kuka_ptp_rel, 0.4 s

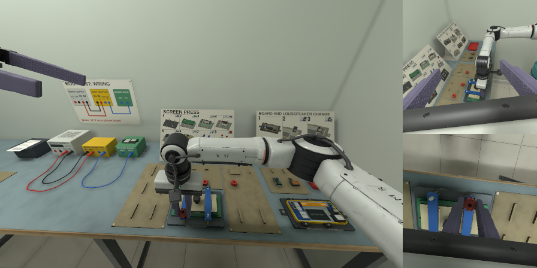R joints 88 10 -90 90 -92 90 -89, 435 13 61, 0 0 -100, 20 98 0, 26. L joints 93 58 -46 79 -42 91 -37, 463 217 471, 12 -92 -38, -99 -14 3, 128. Torso joints 362. Base. Camera 160 -12 506, 87 -12 -48, -13 -99 0

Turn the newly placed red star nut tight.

R: PTP_REL {A1 -0.50, A2 0.11, A3 0.59, A4 0.09, A5 -0.45, A6 0.57, A7 47.79}
R: GRIP(21.6)
L: PTP_REL {A1 0.02, A2 0.00, A3 0.00, A4 0.05, A5 -0.01, A6 -0.02, A7 0.04}
